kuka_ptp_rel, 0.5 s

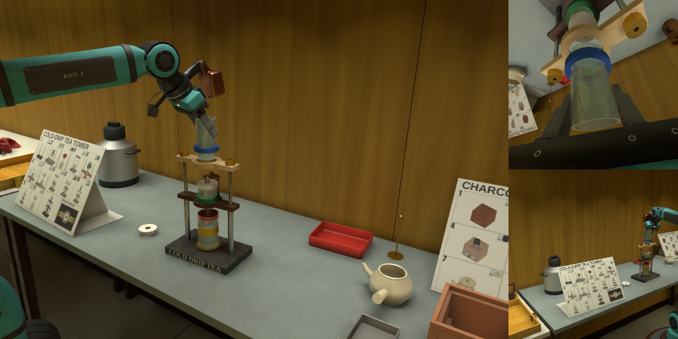R joints 33 -22 105 1 62 -1, 475 -263 376, 49 -30 -82, 53 85 0, 53. Base. Camera -437 -763 610, 88 35 -32, 37 -93 1

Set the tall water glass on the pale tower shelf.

PTP_REL {A1 0.06, A2 -0.18, A3 1.35, A4 0.05, A5 -1.17, A6 -0.09}
GRIP(43.0)
